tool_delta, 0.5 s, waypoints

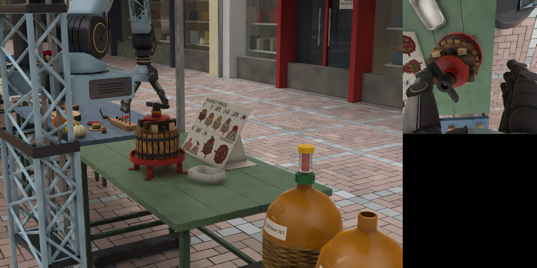R -240 401 2257, 0 100 0, -92 0 -38, 152, tips 0 -93 175, 30 90 178, 0 90 178, -30 90 178. Camera 707, 0 23 97, 100 1 0

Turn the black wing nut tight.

R516520501500501501499t500503501i500501500m500500500r500501500
